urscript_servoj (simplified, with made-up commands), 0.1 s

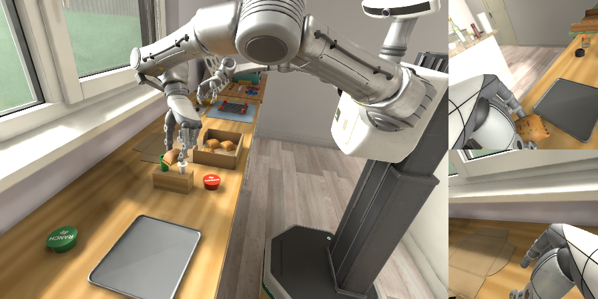R joints 64 71 -71 82 -54 40 -162, 684 -226 128, -20 68 -71, 98 10 -18, 23, tips 14 24 134, 16 78 136, 7 47 80, -11 44 71. L joints 107 53 -117 74 -73 107 2, 610 341 165, 13 24 -96, 84 -55 -3, 24, tips 14 -22 134, 16 -76 135, 7 -48 73, -11 -45 65. Torso joints 644. Base. Camera 400 825 468, 15 -86 -48, -98 -21 7
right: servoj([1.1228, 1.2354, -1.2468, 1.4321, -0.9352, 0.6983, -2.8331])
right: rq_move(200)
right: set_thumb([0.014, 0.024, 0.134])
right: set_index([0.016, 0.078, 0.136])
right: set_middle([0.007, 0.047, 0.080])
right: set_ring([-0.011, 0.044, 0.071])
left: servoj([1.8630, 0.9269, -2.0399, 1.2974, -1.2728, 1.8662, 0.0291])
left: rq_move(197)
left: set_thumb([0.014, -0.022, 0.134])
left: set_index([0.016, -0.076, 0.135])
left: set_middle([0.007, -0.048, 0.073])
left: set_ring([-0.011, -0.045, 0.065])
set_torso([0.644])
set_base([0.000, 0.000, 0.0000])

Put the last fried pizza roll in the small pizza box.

right: servoj([1.1235, 1.2357, -1.2472, 1.4319, -0.9358, 0.6983, -2.8322])
right: set_thumb([0.015, 0.024, 0.134])
right: set_middle([0.006, 0.047, 0.080])
right: set_ring([-0.011, 0.044, 0.072])
left: servoj([1.9431, 0.8839, -2.0559, 1.3954, -1.2354, 1.8520, -0.0082])
left: rq_move(235)
left: set_thumb([0.013, -0.028, 0.133])
left: set_index([0.016, -0.072, 0.135])
